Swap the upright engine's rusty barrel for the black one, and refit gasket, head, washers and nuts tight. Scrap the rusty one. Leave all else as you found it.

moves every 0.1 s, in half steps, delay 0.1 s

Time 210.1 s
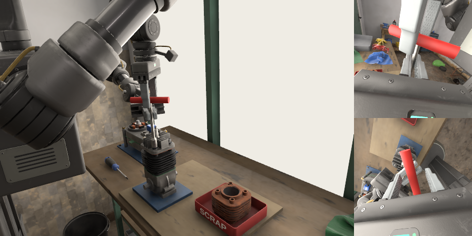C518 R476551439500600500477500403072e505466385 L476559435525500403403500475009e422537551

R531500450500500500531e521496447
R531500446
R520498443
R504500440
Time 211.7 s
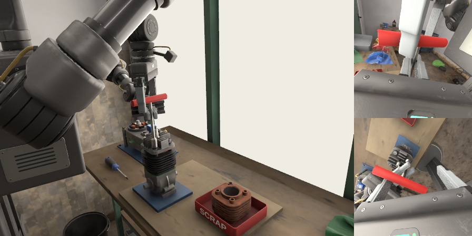C518 R479551434500600500484500401110e508465377 L476559435525500403403499475010e422537551

R494498404500498498500
R449498417500496498500
R413498459 L498500504500498500507
R402498506498496500500e463474550
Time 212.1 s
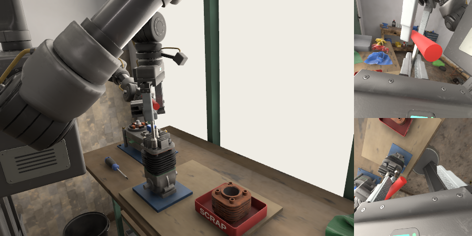C518 R476551416500600501486501401110e509462366 L476559435524500403403501476010e422537551

R419498555498496502500e455480583
R449500587498494502500e462494591
R504500596500494502500e480510569
R551502583e498516538
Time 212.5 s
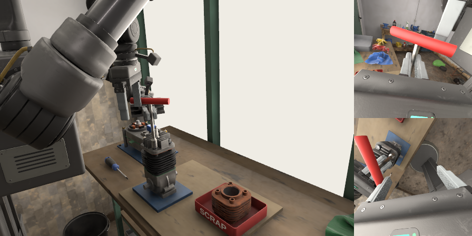C518 R463551425501600500488500401110e502460379 L476559436525500403403501475010e422537551

R589500541502496500500
R600500494502496500500
R583498445
R551498413500498500500
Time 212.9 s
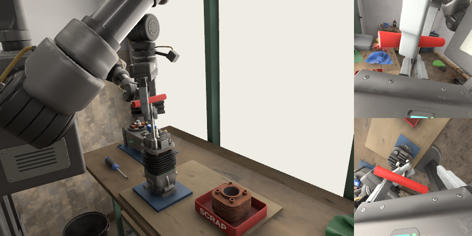C518 R480551434499600500492500400110e507463376 L476559435525500403403500475010e422537551

R498500404500496498500
R451500417500496498500e498484444
R415498457500496500500e478476495
R402498502500496500500e465472542
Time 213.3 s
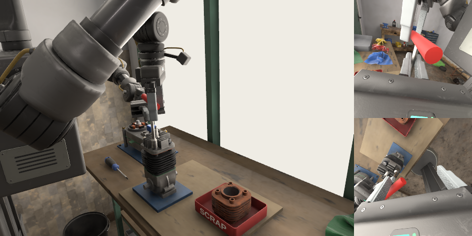C518 R478551416500600501494501400110e508461365 L476559435525500403403500475010e422537551

R417498551498496500500
R451500585498496500500
R502500596500496502500
R547502583500496502500
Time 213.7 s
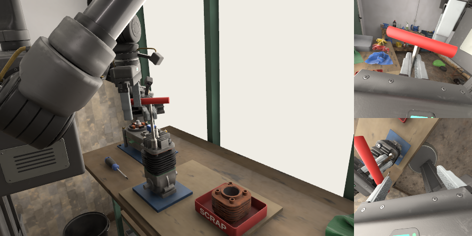C518 R464551425501600500496500400110e501459378 L476559435525500403403501475010e422537551

R587500543502496500500e516514497
R602500500502496500500e528510460
R585498449502496500500e535506426
R555498414e534502408
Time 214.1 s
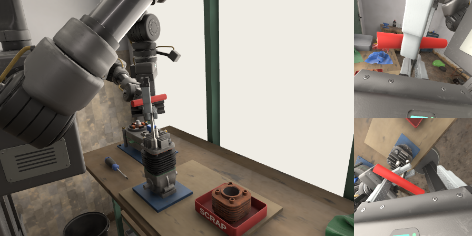C518 R478551435500600500499500400110e504462380 L476559436525500403403500475010e422537551

R502498404500498498500e519494415
R457500415500496498500e502488440
R417500453e481478489
R404498498498496500500
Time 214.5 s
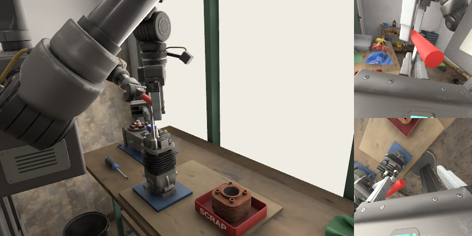C518 R479551416500600501502501400110e507460364 L476559435525500403403500475010e422537551

R417498549498496502500
R447500583500496502500
R498502596500496502500
R543500585500496500500e491512549
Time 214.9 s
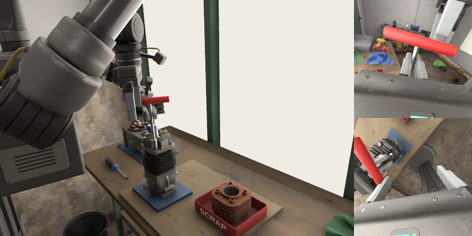C518 R465551427500600500504500400110e501459380 L476559436525500403403500475010e422537551

R583500547500496500500e510512505
R599500508502496500500e526510470
R585500475
R556498462
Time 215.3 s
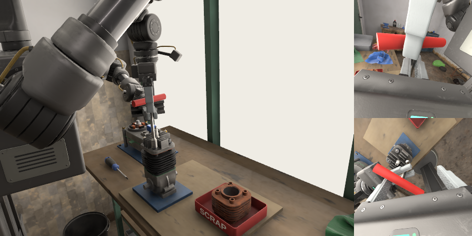C518 R481551435499600500507500400110e504461377 L476559436525500403403500475010e422537551

R521500477500500498500
R496498500
R475500522
R464500532500500500460
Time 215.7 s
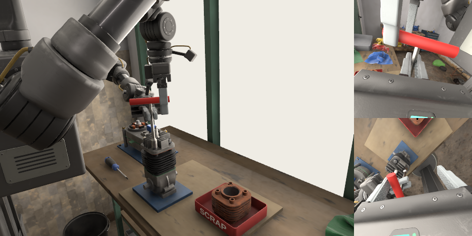C518 R485551431500600500508500400110e505461376 L476559435525500403403500475010e422537551

R458500537500500500460
R458500537500500500460
R466500530500500500460
R477500519500500500460
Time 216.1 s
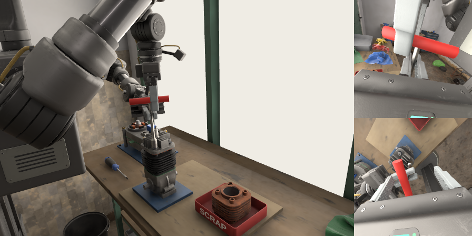C518 R477551439500600500508500400083e501461384 L476559435525500403403500475010e422537551

R489498509500500500460
R496500502500500500460
R500500500500500500460
R500500500500500500468
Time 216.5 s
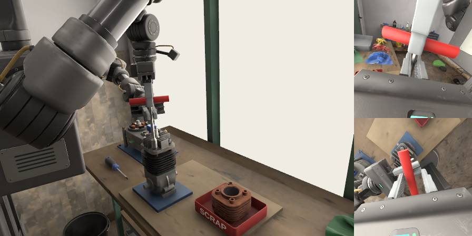C518 R475551441500600500508500400033e500461386 L476559435525500403403500475010e422537551

R500500496500500500500
hold
hold
R500500498500544500500e500500498
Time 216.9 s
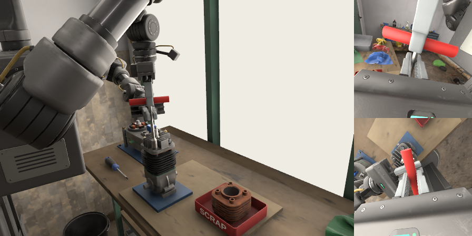C518 R475551441500600500507500400019e500461386 L476559435525500403403500475010e422537551

R500500498500588500500
R500500498500612500500
R500500498500612500500
R500500500500614502500e508510501
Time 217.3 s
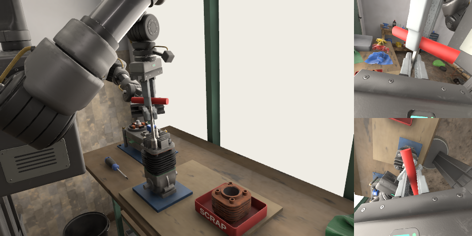C518 R475551441501600500452500412019e501462386 L476559435525500403403500475010e422537551

R498500500500610502500
R498500500500590500500
R498500500500564500500
R500500500500536500500
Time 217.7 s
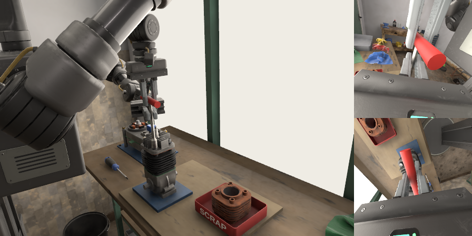C518 R475551440500600500407500463019e503464387 L476559435525500403403500475010e422537551

hold
hold
hold
R498500502500492500500 L498498500500500500512
R498500502500480500500
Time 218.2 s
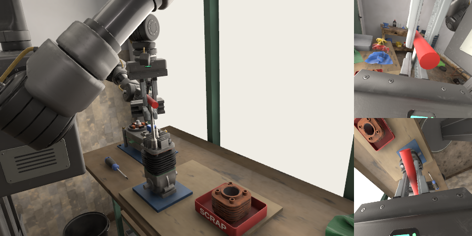C518 R475551440500600500406500467019e503464387 L476559435525500403403500475010e422537551

R498500502500482500500
R500498500
R500486500
R500472500
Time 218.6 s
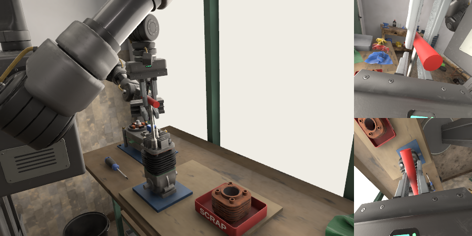C518 R475551441500600500409500459019e503464386 L476559435525500403403500475022e422537551

R500456500 L500500500
R500450500500494500500 L502500502
R515458513500468500500e477474489 L517500513
R534476526500440500500e480482501 L534500526
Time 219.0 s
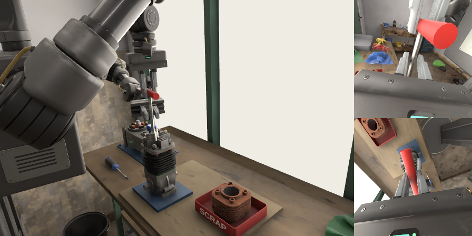C518 R475542441500600500410500456019e499459384 L476559436525500403403500475022e422537551

R549492539500418500500e483490513 L548500537
R553500543500410500500e483496519 L553500541
R540512532500422500500e489500519 L538500530
R521524517502442500500 L521500517
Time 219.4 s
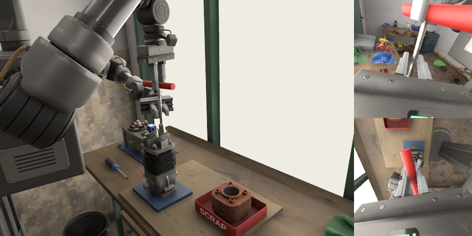C518 R485541448499600499448499415019e496458387 L486559443525500403403500475022e422535551

R506530504502460498500
R500528498500472498500
R500516498500484500500 L500498498
R500506500
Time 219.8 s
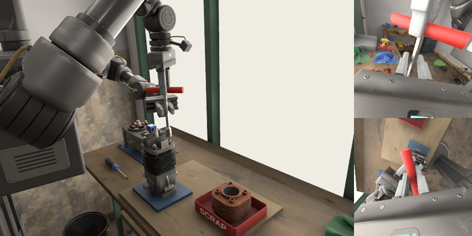C518 R486547449500600500472500404019e497460389 L487559444525500403403500475022e423535551

hold
hold
hold
hold
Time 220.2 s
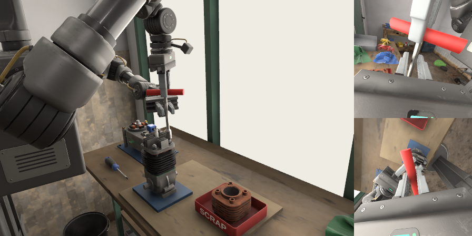C518 R486547450500600500473500404019e498460389 L487559444525500403403500475022e423535551

R500502500
R500504500
R500508498
R500506498
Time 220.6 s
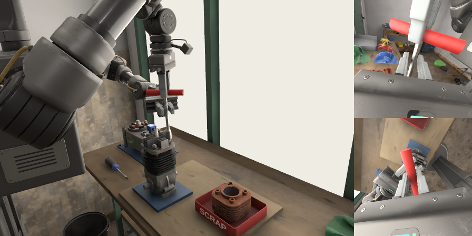C518 R486548450500600500473500404019e498461389 L487559444525500403403500475022e423535551

R500504498
hold
hold
hold
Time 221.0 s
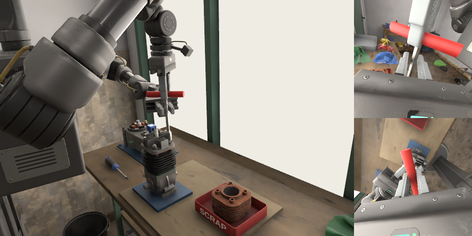C518 R486549449500600500473500404019e499461389 L487559444525500403403500475022e423535551

R498504500
R498508500 L500500500500500500497
hold
hold
L498500498500500500497
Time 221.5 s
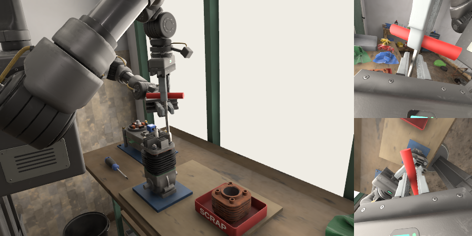C518 R486550450500600500473500404019e499462389 L487559444525500403403500475019e423535551

hold
L500500500500500500497
L500500500
L500500500500500500497
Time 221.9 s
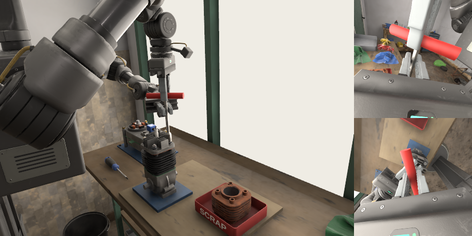C518 R486550450500600500473500404019e499462389 L487559444525500403403500475013e423535551

hold
L500500500500500500497
hold
hold
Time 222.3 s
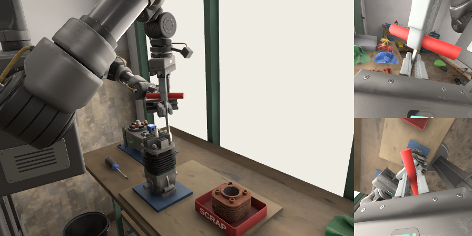C518 R486550450500600500473500404019e499462389 L487559444525500403403500475009e423535551

R500500498500500500540
R500504498500500500540
R500506498500500500540
R502504496500500500540
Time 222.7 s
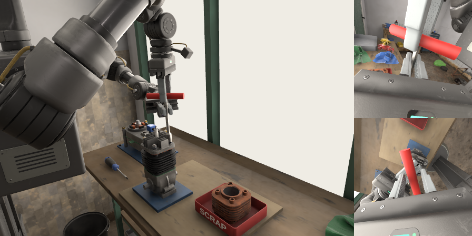C518 R486551449500600500473500404044e499462389 L487559444525500403403500475009e423536551

R507502490500500500540
R514500473500500500540
R523500458500500500530
R529498450 L500498498
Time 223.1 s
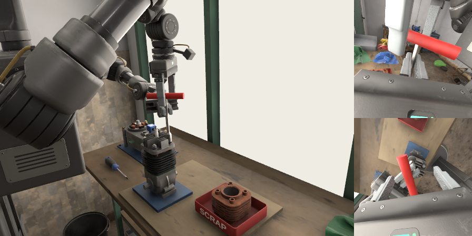C518 R489551445500600500473500404109e502462385 L487559444525500403403500475009e423536551

R529498446e517492449
R518500443
R502500438
R470500432500498500500
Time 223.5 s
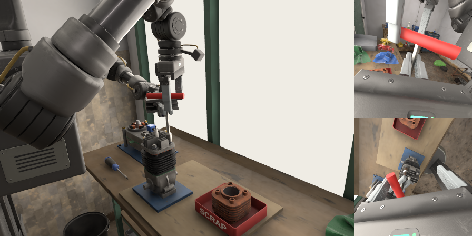C518 R493551435500600500473500404110e505461377 L487559444525500403403500475010e423535551

R438498434500496500500
R410498466500494500500e480480497
R402498510498494500500
R424498561498494500500 L500500504500498500507
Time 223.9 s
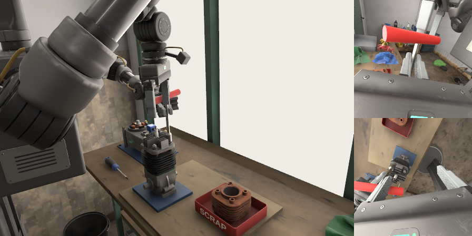C518 R478551426501600500475500403110e503458372 L487559444525500403403501475010e423536551

R458500593500494502500
R512502597500494502500 L500500502
R559502578e491514545
R592500532502496500500
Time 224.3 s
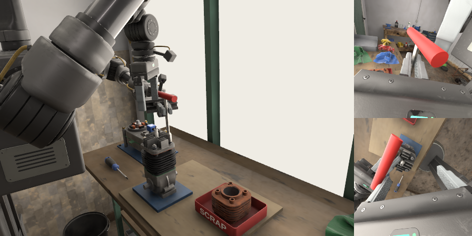C518 R478551444500600499479499402110e498460387 L487559445525500403403500475010e422535551

R599498486502496500500
R578498439502496498500
R545500411500496498500
R492498404500496498500e517486417
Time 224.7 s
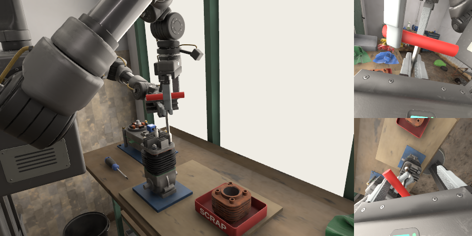C518 R493551435500600500482500402110e505461375 L488559444525500403403500475010e423535551

R447498419500496500500e500482438
R411498459500496500500e483480485
R404498506498496500500
R423500557498496500500
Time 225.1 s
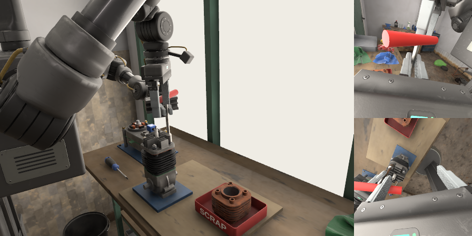C518 R480551425501600500484501401110e502457371 L487559444525500403403501475010e423536551

R455500589498494502500
R508502596500494502500
R553500581e489514547
R591500538502496500500
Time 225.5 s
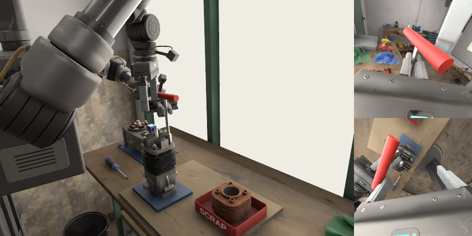C518 R476551442500600499488499401110e498458384 L487559445525500403403500475010e422536551

R602498492
R583498443502498498500
R551500413502496498500
R496500404e519486417
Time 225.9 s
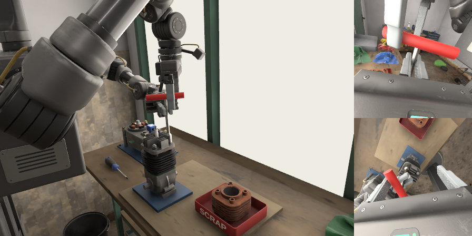C518 R495551435500600500491500400110e504460375 L488559444525500403403500475010e423536551

R451498415500496500500e502482436
R415498457498496500500e485480483 L498498504500500500500
R404498502498496500500e472484530
R419500553498496500500e464490570
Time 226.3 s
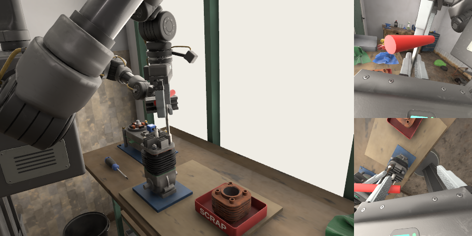C518 R484551424500600501493501400110e503457367 L487559444525500403403501475010e423536551

R451500585498496500500e465500586
R502500596500494502500e479512577
R547500585e491518555
R589500545502496502500e511516515
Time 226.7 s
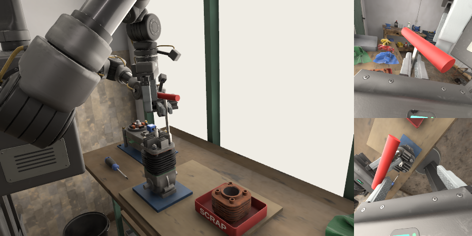C518 R479551443500600499496499400110e497458385 L487559445525500403403500475010e422535551

R602500498502496500500
R589500448502496498500
R555500414
R502498404500496500500
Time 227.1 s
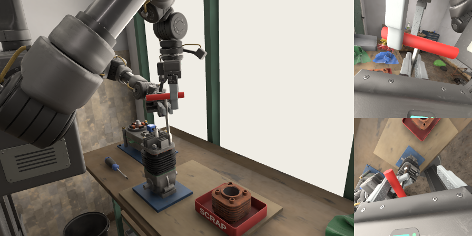C518 R496551436500600500499500400110e503459376 L488559444525500403403500475010e423535551

R454498413500496500500e504484430 L498500500
R419498453500496500500e484478473
R404498498500496500500
R417500549498494500500
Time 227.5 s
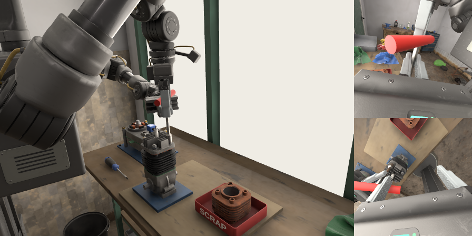C518 R483551425500600501502501400110e501455369 L487559444525500403403501475010e423535551

R447500583
R498500596498496502500
R546500587500496502500e488516557
R585500549502496500500e503514520
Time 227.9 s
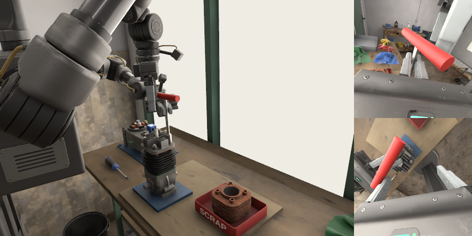C518 R480551443500600499505499400110e496457384 L487559445525500403403500475010e422535551

R599500508502496500500e517510487
R584500473502498500500
R554500463502498500500
hold
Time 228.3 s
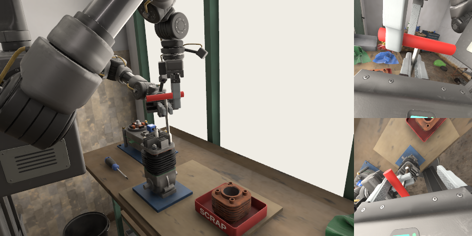C518 R497551440499600500507500400110e500458380 L488559444525500403403500475010e423535551

R496498498
R475498520
R464500532500500498460
R458502539500500498460
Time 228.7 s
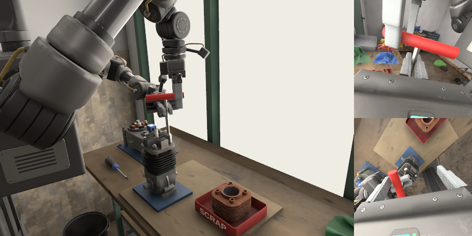C518 R494551443500600500507500400110e499458382 L487559444525500403403500475010e423536551

R456500537500500500460
R466500528500500500460
R477500519500500500460
R489500511500500500460
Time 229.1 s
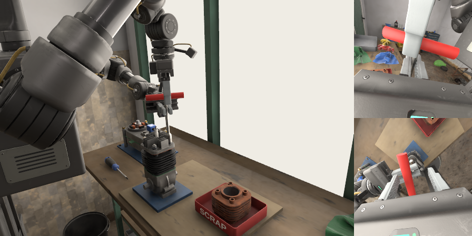C518 R487551449501600500508500400055e496459389 L487559444525500403403500475010e423536551

R496500504500500502460
R500498500500500500460
R502498496500500500500
hold
